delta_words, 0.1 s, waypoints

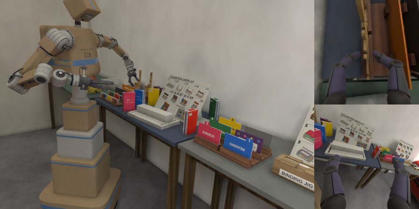R -258 244 1177, 87 20 45, 49 -35 -80, 126, tips 0 -74 146, 0 74 147. L -188 418 2093, 35 82 -45, -79 0 -62, 28, tips 0 22 146, 0 -22 147. Base. Camera 506, 1 28 96, 100 -5 0

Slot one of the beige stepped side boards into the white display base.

R right 0 tipaway 0 L right 0 tipright 1 close 17t500489500i500508500 B500500500
